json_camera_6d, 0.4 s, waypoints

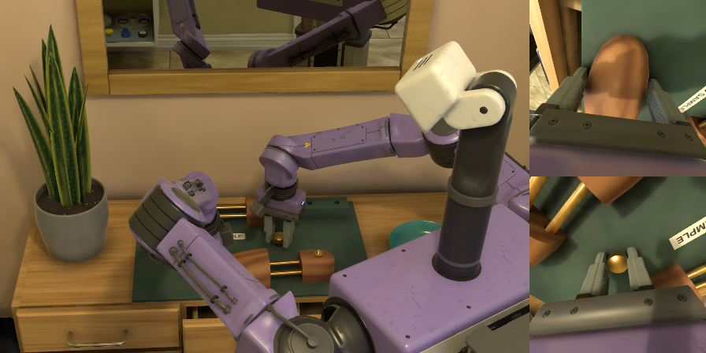R 30 131 1799, -3 81 58, -92 -24 30, 29. L -87 197 1706, 23 77 59, -14 -57 81, 85. Base. Camera 1173, 3 -82 -58
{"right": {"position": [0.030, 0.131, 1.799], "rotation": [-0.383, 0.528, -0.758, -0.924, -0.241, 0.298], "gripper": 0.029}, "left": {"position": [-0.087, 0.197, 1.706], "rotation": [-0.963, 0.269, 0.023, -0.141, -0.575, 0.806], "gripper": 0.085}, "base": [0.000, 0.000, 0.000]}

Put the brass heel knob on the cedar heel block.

{"right": {"position": [0.030, 0.124, 1.795], "rotation": [-0.375, 0.530, -0.761, -0.927, -0.236, 0.292], "gripper": 0.001}, "left": {"position": [-0.087, 0.197, 1.706], "rotation": [-0.963, 0.270, 0.023, -0.141, -0.573, 0.807], "gripper": 0.075}, "base": [0.000, 0.000, 0.000]}
